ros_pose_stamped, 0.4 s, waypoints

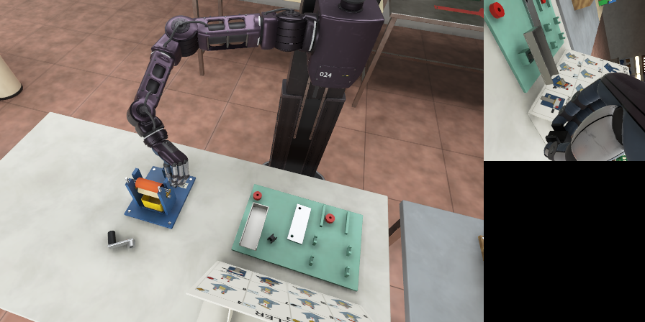R 477 -445 191, 52 -4 -85, 20 98 8, 14, tips 13 26 104, 18 53 105, 3 53 105, -11 47 102, -23 49 92. Base. Camera 891 -237 860, -60 -4 -80, -9 100 3
pose: {position: {x: 0.4768, y: -0.4455, z: 0.1909}, orientation: {x: 0.107, y: 0.957, z: 0.011, w: 0.269}}
gripper: {position: 0.0143}
thumb: {thumb_x: 0.0126, thumb_y: 0.0262, thumb_z: 0.1045}
index: {index_x: 0.0176, index_y: 0.0529, index_z: 0.1054}
middle: {middle_x: 0.0034, middle_y: 0.0534, middle_z: 0.1053}
ring: {ring_x: -0.0105, ring_y: 0.0470, ring_z: 0.1022}
little: {little_x: -0.0230, little_y: 0.0494, little_z: 0.0918}
base: {forward: 0.0000, left: 0.0000, turn_left: 0.000}

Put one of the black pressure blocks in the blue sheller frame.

pose: {position: {x: 0.4644, y: -0.4885, z: 0.1747}, orientation: {x: 0.092, y: 0.970, z: -0.022, w: 0.223}}
gripper: {position: 0.0000}
thumb: {thumb_x: 0.0126, thumb_y: 0.0302, thumb_z: 0.1035}
index: {index_x: 0.0175, index_y: 0.0496, index_z: 0.1044}
middle: {middle_x: 0.0034, middle_y: 0.0519, middle_z: 0.1048}
ring: {ring_x: -0.0106, ring_y: 0.0469, ring_z: 0.1023}
little: {little_x: -0.0231, little_y: 0.0494, little_z: 0.0918}
base: {forward: -0.0001, left: 0.0001, turn_left: 0.000}
